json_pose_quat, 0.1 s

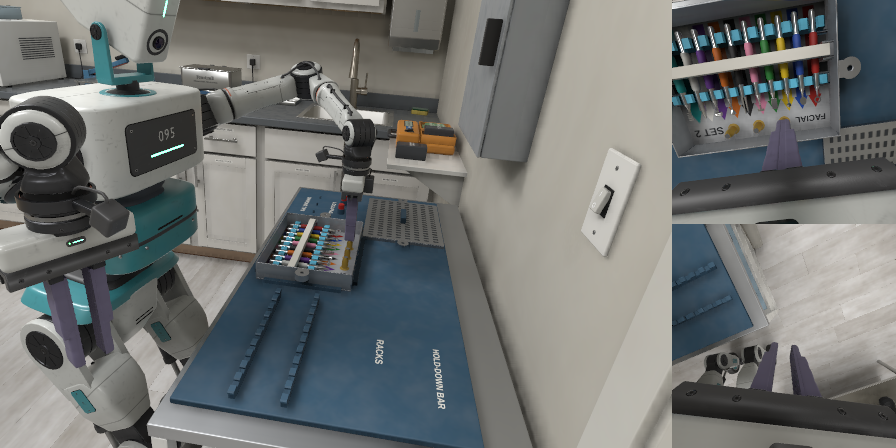R 328 -401 160, 0 0 -100, -36 -93 0, 22. L 472 243 53, 0 0 -100, -18 98 0, 0. Base. Camera 711 -708 533, -25 87 -42, 95 31 7
{"right": {"position": [0.328, -0.401, 0.160], "rotation": [0.001, -0.984, 0.181, -0.002], "gripper": 0.022}, "left": {"position": [0.472, 0.243, 0.053], "rotation": [0.002, -0.089, 0.996, 0.002], "gripper": 0.000}, "base": [0.000, 0.000, 0.000]}

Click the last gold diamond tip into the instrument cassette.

{"right": {"position": [0.330, -0.400, 0.159], "rotation": [0.000, -0.984, 0.181, -0.001]}, "left": {"position": [0.474, 0.244, 0.046], "rotation": [0.000, -0.089, 0.996, -0.002]}}
